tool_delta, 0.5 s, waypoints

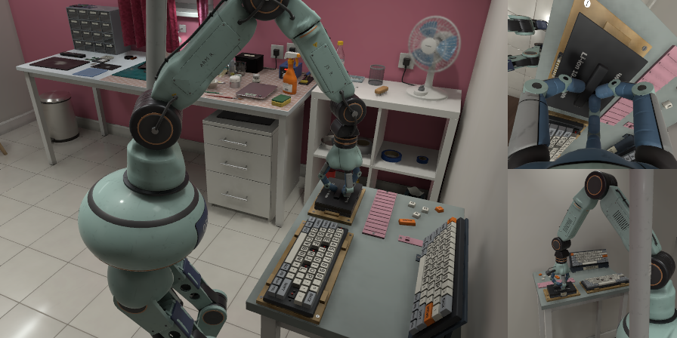R 247 636 985, 5 100 -1, 91 -5 -41, 14, tips 0 -21 133, 9 9 130, -8 9 130. Base. Camera 675, 0 50 87, 100 0 0

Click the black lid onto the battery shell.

R500503462495503500535t500486501i518508503m481508503
